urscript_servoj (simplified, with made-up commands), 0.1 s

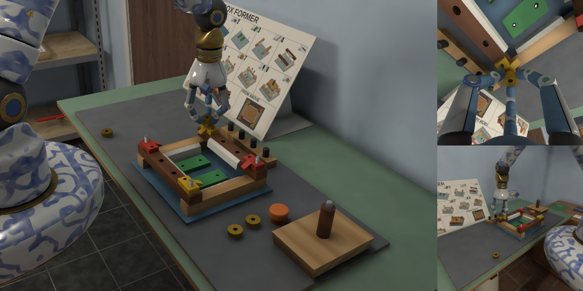R joints -30 35 -26 101 22 47 -120, 525 91 104, 1 2 -100, -41 91 1, 22, tips 0 -18 146, 16 9 146, -18 12 146. Torso joints 580. Base. Camera 1 -744 609, 48 71 -51, 84 -54 3
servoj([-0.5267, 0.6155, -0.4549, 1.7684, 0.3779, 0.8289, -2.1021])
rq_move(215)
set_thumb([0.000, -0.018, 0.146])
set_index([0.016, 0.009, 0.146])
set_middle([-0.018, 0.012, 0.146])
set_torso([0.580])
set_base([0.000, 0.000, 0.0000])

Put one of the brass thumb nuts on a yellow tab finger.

servoj([-0.5973, 0.6429, -0.5512, 1.7610, 0.4512, 0.8612, -1.6753])
rq_move(242)
set_thumb([0.001, -0.003, 0.139])
set_index([-0.004, 0.001, 0.135])
set_middle([0.003, -0.002, 0.133])
set_base([0.000, 0.000, 0.0001])
